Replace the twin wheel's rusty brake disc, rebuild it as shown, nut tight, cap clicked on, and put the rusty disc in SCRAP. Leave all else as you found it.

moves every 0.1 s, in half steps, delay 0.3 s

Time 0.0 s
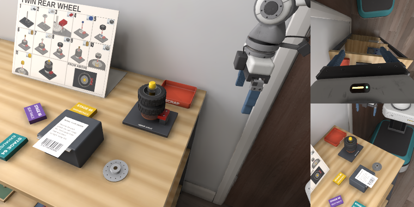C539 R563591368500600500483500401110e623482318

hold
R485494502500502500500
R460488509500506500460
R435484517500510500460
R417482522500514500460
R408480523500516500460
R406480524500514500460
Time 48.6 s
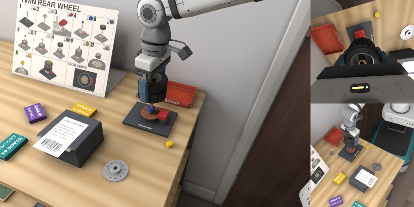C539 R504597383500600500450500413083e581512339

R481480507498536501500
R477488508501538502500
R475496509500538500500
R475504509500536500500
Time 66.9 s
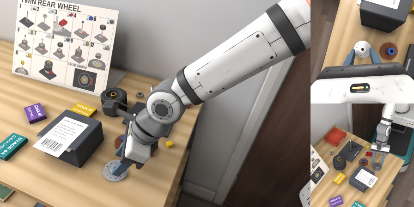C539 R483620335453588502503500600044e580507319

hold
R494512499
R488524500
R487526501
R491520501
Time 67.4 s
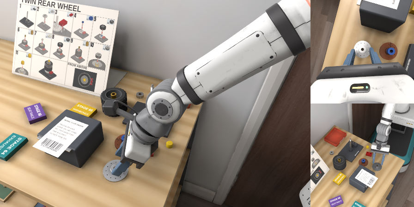C539 R483620335453588501503500600044e580507319

R494510499
R499504498
hold
R500498500500500500460
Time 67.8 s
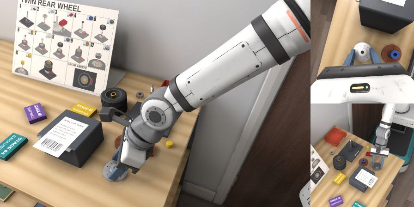C539 R481625335453588501503500600044e576510320

R500500500500500500460
R500500500500500500460
R500500500500500500464
hold
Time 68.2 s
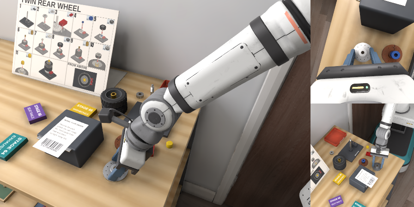C539 R481625335453588501503500600041e575510320

hold
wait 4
R505476511500502500500
R511452524500506500500
R518430540500510500500
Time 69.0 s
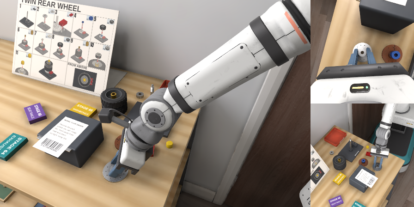C539 R481625335453588501503500600025e575511320

R524422553500514500500
R529422564500516500500
R531426568500516500500
R533430571500516500500
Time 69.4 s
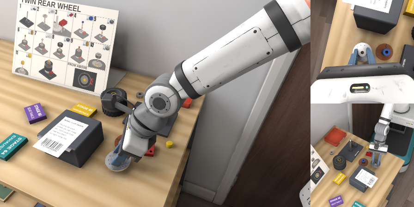C539 R483616339453588503507500600025e581507321

R534436576500516500500
R537444581500516500500
R537452585502516499500
R538462587503516501500
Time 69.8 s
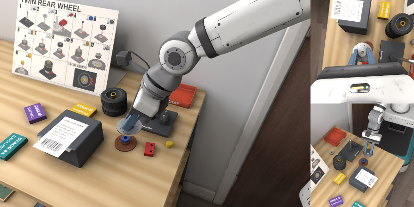C539 R490600354454588508519501598025e592501323

R539476584500514500500
R531492568500512500500
R522504545502508499500
R511506521502504499500
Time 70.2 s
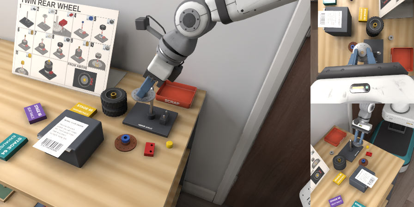C539 R498590372455588514531500595025e599498326

hold
R500500500
hold
hold
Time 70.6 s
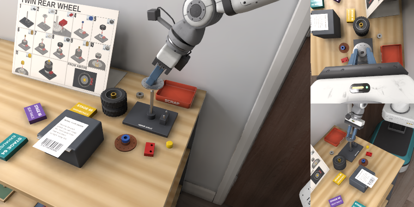C539 R503589383457588517536500593025e601498329

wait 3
R501506502
R499516503
R498520501
R499516498
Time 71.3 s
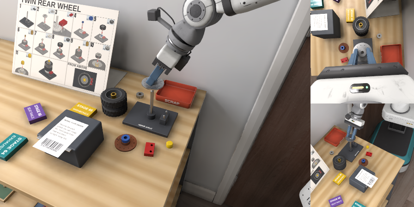C539 R503590383457588517537500593025e600498329

R502508499
hold
hold
hold
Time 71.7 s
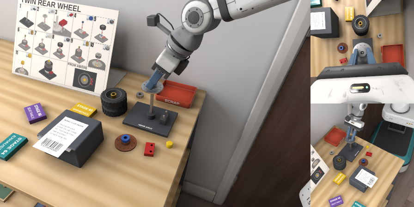C539 R503593383457588517537500593025e599499330

R500518500
R500534500
R500526500
hold
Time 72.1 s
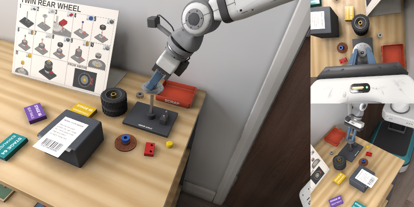C539 R503594383457588517537500593025e599499330

hold
hold
R502528499
R502558499
R502576499
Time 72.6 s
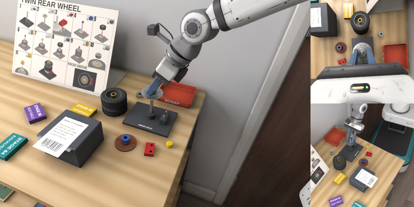C539 R503598383457588517537500593025e597500331

R502572499
R502556499
R502536499
R502516499
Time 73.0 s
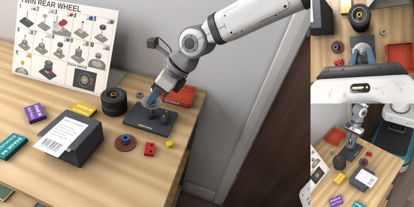C539 R503609383457588517537500593025e593503334

R502506499
hold
hold
R500500500500500500512
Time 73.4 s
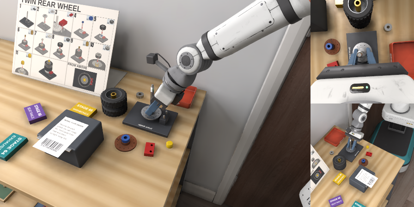C539 R503618383456588517537500593025e589506336

hold
hold
hold
hold
hold
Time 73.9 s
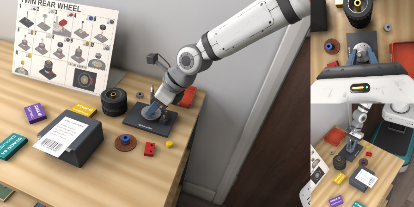C539 R503618383456588517537500593037e589506336

R515480493500498500521
R529462482500494500500
R540464458500488500500
R544486434500484500500
R532506420500482500500
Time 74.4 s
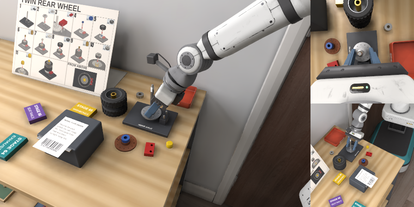C539 R504617383457588517536500593046e590505335

R515520415500482500500
R490530417500482500500
R474530422498484501500
R471526440497486499500
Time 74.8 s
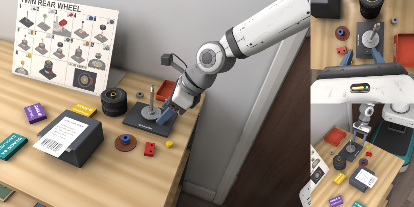C539 R512613370454588512526500597058e599499328

R474518459499490498500
R484510479500494500500
hold
hold
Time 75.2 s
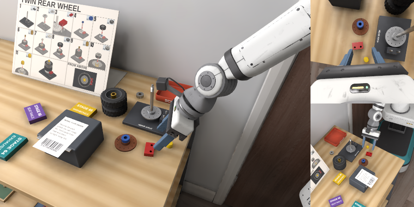C539 R508619354453588507514500599058e595500325

hold
R494512502
R487524501
R484528501
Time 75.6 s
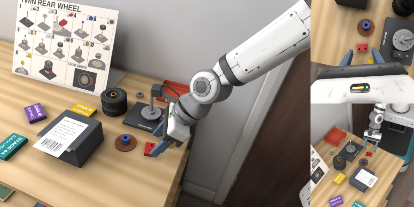C539 R506620351453588506511500599058e593501324

R487522501
hold
hold
hold
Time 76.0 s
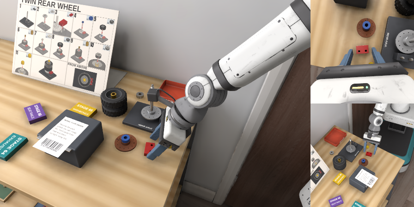C539 R504624351453588505511500599058e589503326

R500500500500500500460
R500500500500500500460
R500500500500500500460
R500500500500500500460
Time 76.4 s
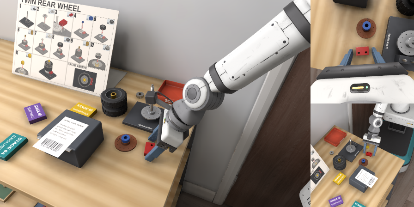C539 R503626351453588505511500599058e588504326

R500500500500500500460
R500500500500500500490
R500500500500500500490
R500500500500500500490
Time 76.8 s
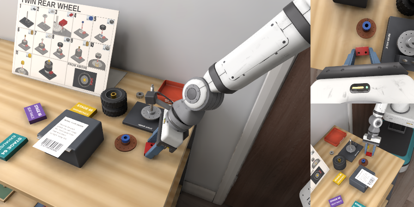C539 R503626352453588505511500599040e588504326

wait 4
R506478513500504500500
R512458530500510500500
R521446555500516500500
R528448577500522500500
R533458590500524500500
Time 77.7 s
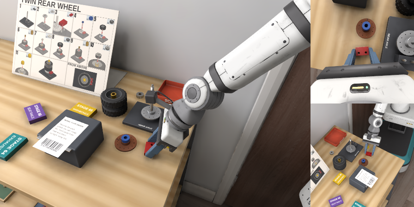C539 R504624352453588506513500599039e589503326

R533470590500524500500
R526492571500518500500
R518506548502512499500
R509508525502506499500
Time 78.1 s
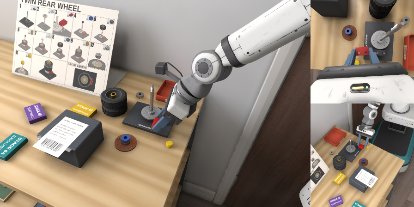C539 R509613368454588512527500596039e597500328

R503502508
hold
hold
R500500500
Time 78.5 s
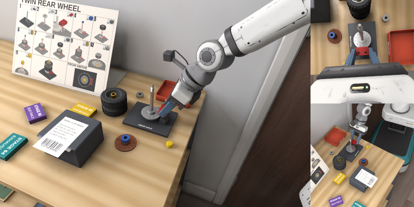C539 R513613379456588517536500593039e598500331

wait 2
R500510500
R500520500
R500520500
R500514500
hold
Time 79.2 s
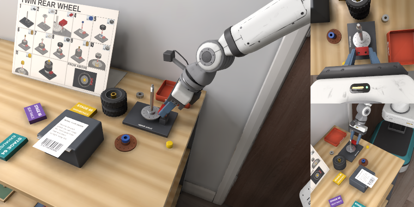C539 R514614379456588517536500593039e598500332

R500502500
hold
hold
R500500500500500500512
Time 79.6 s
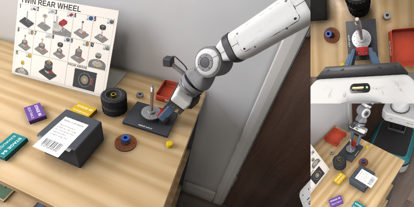C539 R513617379456588517536500593039e596501333

hold
hold
hold
hold
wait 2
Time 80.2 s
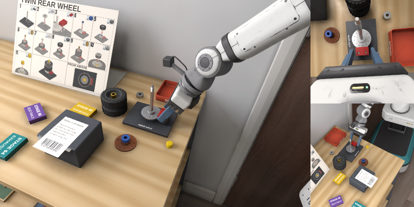C539 R513617379456588517536500593051e596501333

R507474493500498500500
R511452484500494500491
R486448464500490500500
R451464448500484500500
R429490443500482500500
R423510445500482500500
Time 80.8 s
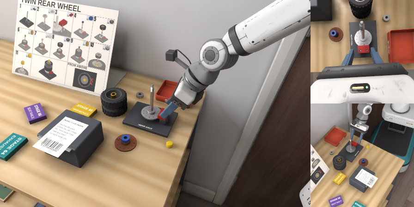C539 R515611376455588516534500594048e600499330

R422528448500482500500
R428538453498484501500
R443538465498486501500
R459532476500490500500
